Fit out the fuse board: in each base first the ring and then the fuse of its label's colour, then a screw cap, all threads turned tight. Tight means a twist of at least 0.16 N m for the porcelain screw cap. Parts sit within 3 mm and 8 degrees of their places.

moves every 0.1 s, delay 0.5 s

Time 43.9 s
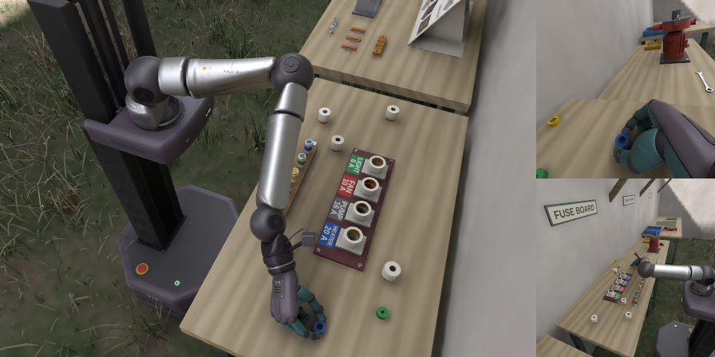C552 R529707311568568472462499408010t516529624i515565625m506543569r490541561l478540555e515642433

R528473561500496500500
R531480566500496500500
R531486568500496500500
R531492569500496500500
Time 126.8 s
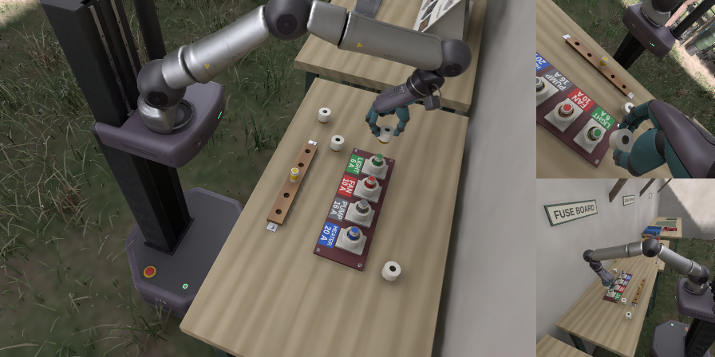C552 R577678424516599496405516525029t515526624i524570625m506570625r490543556l478542551e511607435

R496510489500484499500e498536453
R497512492500489499500e500532467
R498512496500493499500
R499509498
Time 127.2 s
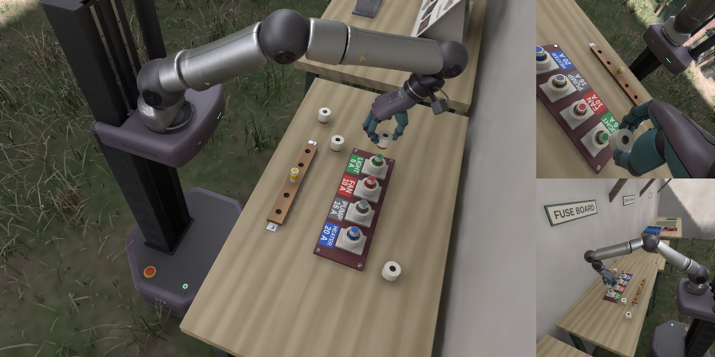C552 R575679419516599499401516504029t515526624i524570625m506570625r490543556l478542551e509607417

hold
hold
hold
hold
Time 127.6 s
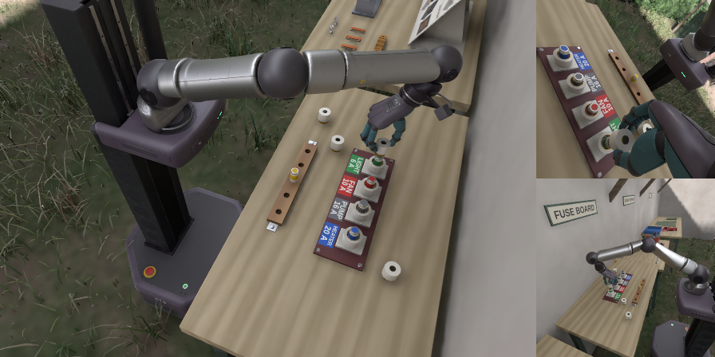C552 R574682416516599502402516488029t515526624i524570625m506570625r490543556l478542551e509617401

hold
R499501501
R500503502
R500506502
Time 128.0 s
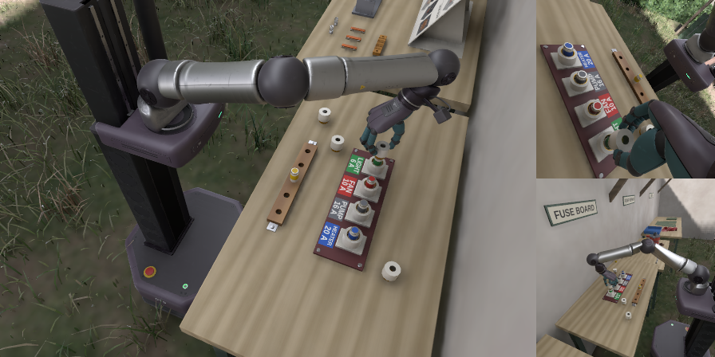C552 R575684416516599502402516486029t515526624i524570625m506570625r490543556l478542551e509620399

R499507501
R499507500
R498507500m499491497
R498507499
R498507499
R498507499
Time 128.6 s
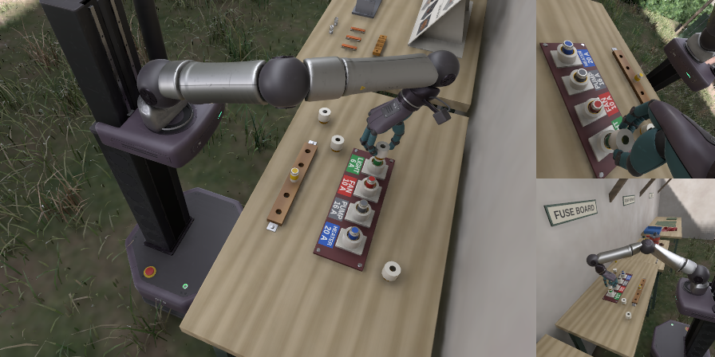C552 R575685416516599502402516486029t515526624i524570625m506570625r490543556l478542551e509620399

R499507499
R499507500
R499506500
hold
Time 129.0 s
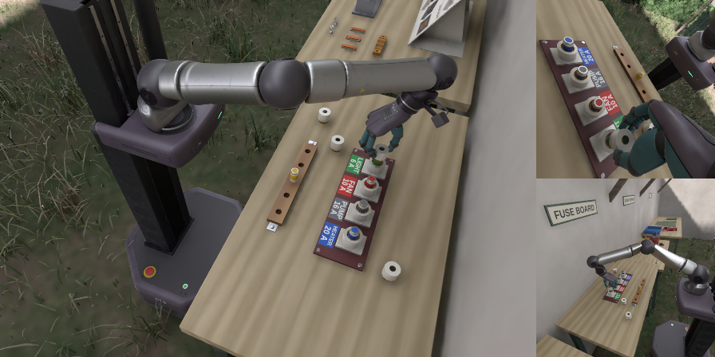C552 R575688416516599502402516486029t515526624i524570625m506569625r490543556l478542551e509621399

hold
hold
R499500500500510500500t501517495i499490498m500491497
R499500500500521500500t501519495
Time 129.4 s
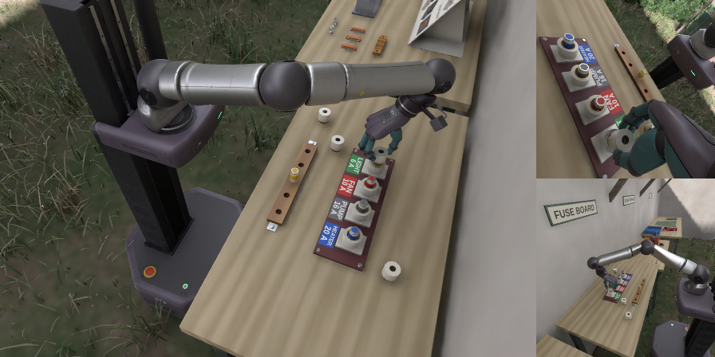C552 R575690416516599502402516486029t515526624i524570625m506569625r490543556l478542551e510622399

R499501501500541500500m500490496
R499501501500558499500e494508483
R499501501500571499500t501519494i498489497
R500500501500577499500
R500500501501580500500
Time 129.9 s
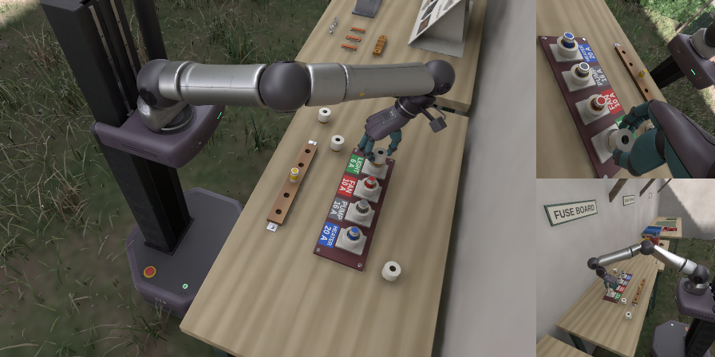C552 R575691416516599502402516487029t516526624i524570625m506569625r490543556l478542551e510623399

R501500501501581500500i499490498
R501500500501581500500e461478468
R501500500501580499500
R501500500501580499500
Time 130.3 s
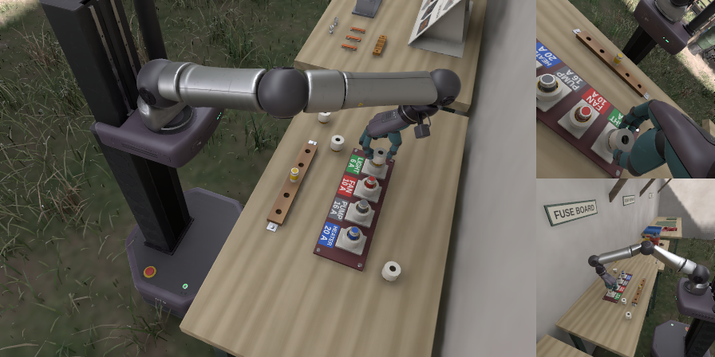C552 R575691416516598493409517537029t515526624i524570625m506569625r490543556l478542551e508624395

R501500500501580499500
R501500499501580499500
R501500499501580499500
R500500499500578499500
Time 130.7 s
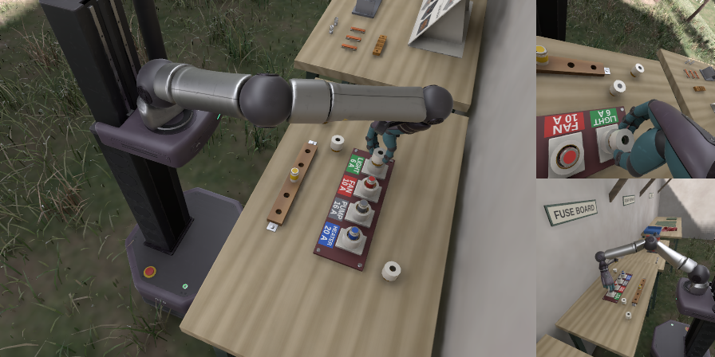C552 R575691416507598484458518589029t515526624i524569625m506569624r490543556l478542551e499619385

R500500499500577499500
R500501498500575499500t504520495m500491497
R499500498500574499500
R499500498500573499500
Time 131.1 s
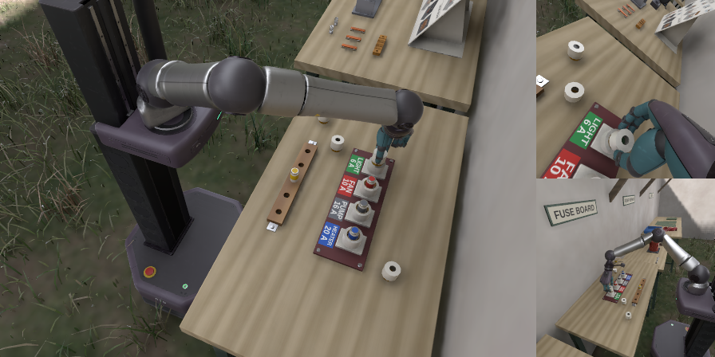C552 R575691416491598485549518586029t514525624i525569625m506569624r490543556l478542551e487606382

R499499498499573499500e517488592
R498499499499574500500
R498499499499576500500
R498499499499578500500
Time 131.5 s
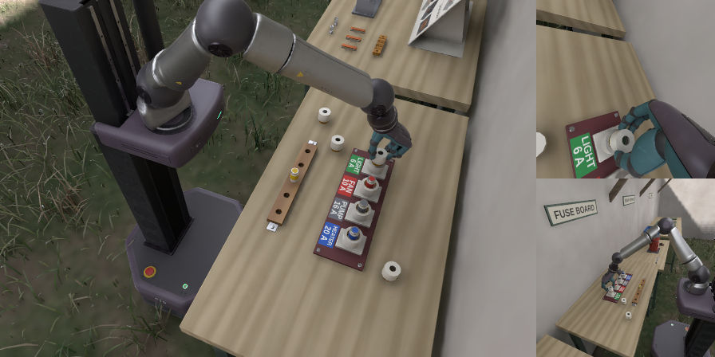C552 R575691416483598494593518531029t513525624i524568625m506569624r490543556l478542551e484588401

R498499499498579500500
R498499500498580501500
R498500500499580501500
R498500501499580501500t504521494i498491497
